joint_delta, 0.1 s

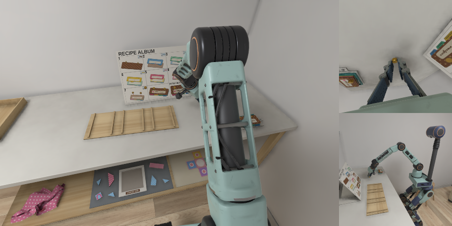R joints -2 40 -1 88 -45 41 -89, 669 -123 43, 31 -47 -83, 84 54 1, 17. Torso joints 237. Base. Camera 3 127 580, 73 -7 -68, -10 -99 0

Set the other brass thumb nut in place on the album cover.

R505487508494510517483493
